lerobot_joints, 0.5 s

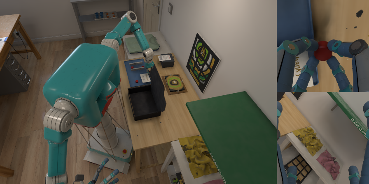R joints 0 38 49 117 -63 87 -126, 338 -414 386, 57 82 -10, 82 -58 -5, 126, tips 0 -73 123, 72 0 123, 0 72 123, -72 0 123. L joints 10 100 -55 120 -118 42 114, 261 522 48, 13 8 -99, 30 95 11, 22, tips 0 18 123, 18 0 123, 0 -17 123, -17 0 123. Torso joints 515. Base. Camera 453 -502 1058, -18 59 -78, 96 29 0
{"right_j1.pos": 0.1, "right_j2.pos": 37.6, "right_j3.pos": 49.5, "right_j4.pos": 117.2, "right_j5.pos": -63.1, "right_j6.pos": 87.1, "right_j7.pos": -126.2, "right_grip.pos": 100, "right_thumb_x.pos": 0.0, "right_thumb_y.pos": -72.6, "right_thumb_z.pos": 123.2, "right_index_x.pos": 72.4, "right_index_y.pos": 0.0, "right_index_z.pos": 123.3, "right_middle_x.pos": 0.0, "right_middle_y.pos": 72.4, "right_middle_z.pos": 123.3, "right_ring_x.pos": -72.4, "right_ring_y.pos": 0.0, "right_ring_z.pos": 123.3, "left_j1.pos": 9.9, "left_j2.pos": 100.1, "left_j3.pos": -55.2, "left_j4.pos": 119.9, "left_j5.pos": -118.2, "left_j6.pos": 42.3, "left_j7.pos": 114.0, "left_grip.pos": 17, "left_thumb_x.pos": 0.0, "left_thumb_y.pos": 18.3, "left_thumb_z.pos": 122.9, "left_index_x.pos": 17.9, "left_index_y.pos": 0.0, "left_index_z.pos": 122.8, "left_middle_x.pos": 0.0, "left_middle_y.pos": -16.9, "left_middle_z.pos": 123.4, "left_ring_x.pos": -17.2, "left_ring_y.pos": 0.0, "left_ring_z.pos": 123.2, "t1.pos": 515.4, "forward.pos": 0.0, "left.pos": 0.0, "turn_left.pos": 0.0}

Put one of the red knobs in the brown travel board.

{"right_j1.pos": 0.2, "right_j2.pos": 37.8, "right_j3.pos": 49.6, "right_j4.pos": 117.3, "right_j5.pos": -63.0, "right_j6.pos": 87.0, "right_j7.pos": -125.8, "right_grip.pos": 100, "right_thumb_x.pos": 0.0, "right_thumb_y.pos": -72.5, "right_thumb_z.pos": 123.2, "right_index_x.pos": 72.3, "right_index_y.pos": 0.0, "right_index_z.pos": 123.3, "right_middle_x.pos": 0.0, "right_middle_y.pos": 72.3, "right_middle_z.pos": 123.3, "right_ring_x.pos": -72.3, "right_ring_y.pos": 0.0, "right_ring_z.pos": 123.3, "left_j1.pos": 26.1, "left_j2.pos": 85.9, "left_j3.pos": -55.3, "left_j4.pos": 114.2, "left_j5.pos": -124.6, "left_j6.pos": 57.9, "left_j7.pos": 107.6, "left_grip.pos": 5, "left_thumb_x.pos": 0.0, "left_thumb_y.pos": 13.3, "left_thumb_z.pos": 120.4, "left_index_x.pos": 9.9, "left_index_y.pos": 0.0, "left_index_z.pos": 119.9, "left_middle_x.pos": 0.0, "left_middle_y.pos": -8.8, "left_middle_z.pos": 119.2, "left_ring_x.pos": -8.6, "left_ring_y.pos": 0.0, "left_ring_z.pos": 119.0, "t1.pos": 512.9, "forward.pos": 0.0, "left.pos": 0.0, "turn_left.pos": 0.0}
